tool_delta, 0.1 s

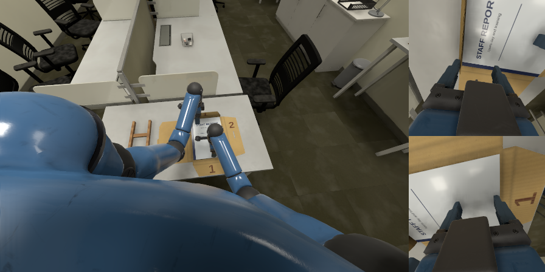R 52 783 324, 1 100 0, 11 0 -99, 76. L -47 712 514, 0 100 -1, 11 -1 -99, 76. Base. Camera 808, 0 88 47, 100 0 0

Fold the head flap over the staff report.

R504509492500500500501 L500520516499500500499 B500500500
